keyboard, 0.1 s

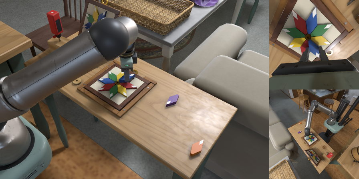R -34 760 814, 0 100 1, -10 -1 99, 33. Base. Camera 809, 0 72 69, 100 0 0

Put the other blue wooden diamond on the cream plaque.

> f3 s1 x10
